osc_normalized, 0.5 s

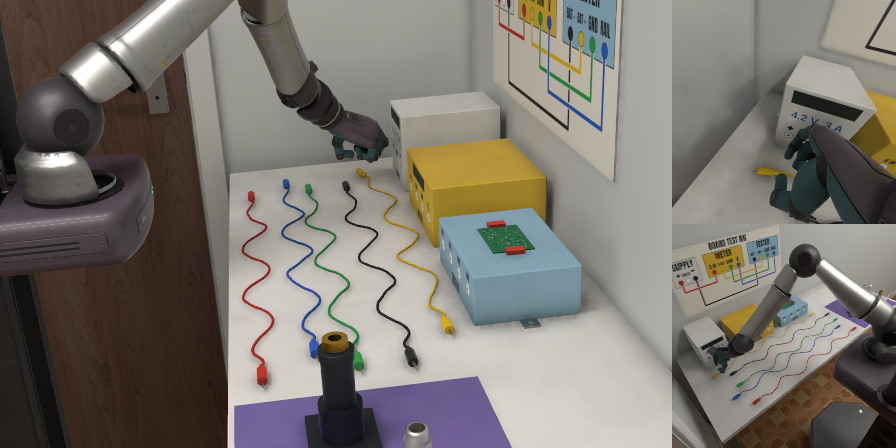R 520 466 46, 1 42 -91, 100 -3 0, 12, tips 18 28 106, 17 66 108, 6 44 74, -10 40 66, -21 39 60. Base. Camera 343 -1234 608, 6 92 -38, 99 -10 -7

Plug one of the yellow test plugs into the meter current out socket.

[0.031, 0.125, -0.210, -0.004, 0.004, 0.279, 0.75, 0.000, 0.000, 0.000, 0.000, 0.000, 0.000, 0.000, 0.000, 0.000, 0.000, 0.000, 0.000, 0.000, 0.000, 0.000, 0.000, 0.000, 0.000]
